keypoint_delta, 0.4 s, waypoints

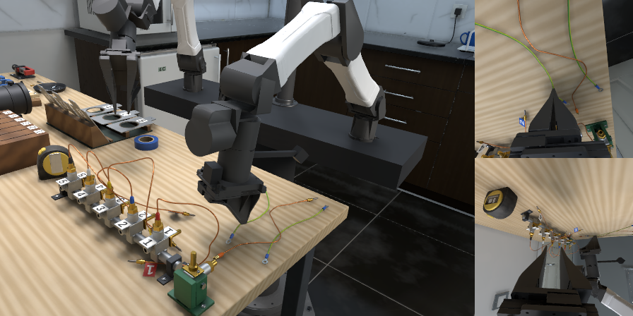R -236 277 806, 12 62 -78, 99 1 15, 25. L 36 396 582, -11 99 -7, 51 0 -86, 0. Camera 419, 3 43 90, 100 -6 0

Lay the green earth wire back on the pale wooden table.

R500500500500500500500500500 L500508502
